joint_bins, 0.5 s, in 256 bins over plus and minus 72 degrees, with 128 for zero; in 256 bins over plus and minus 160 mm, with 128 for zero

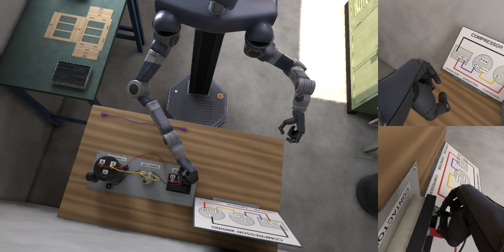R joints 24 56 -76 63 43 -13 -57, 727 -42 67, 89 -8 -44, 14 98 11, 0, tips 12 38 104, 18 61 109, 6 45 63, -10 43 55, -22 42 50. L joints 84 60 -53 112 64 -73 68, 502 362 264, 51 -57 -64, -75 -67 1, 9, tips 17 -29 107, 18 -64 107, 7 -43 74, -10 -40 66, -21 -39 59. Torso joints 540. Base. Camera 869 -80 1360, -32 2 -95, -9 99 5

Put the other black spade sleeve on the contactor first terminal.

128 128 128 128 128 128 128 18 128 125 128 128 130 128 128 128 128 128 128 128 128 128 128 128 128 128 128 128 128 128 25 128 128 128 128 128 128 128 128 128 128 128 128 128 128 128 128 128 128 128
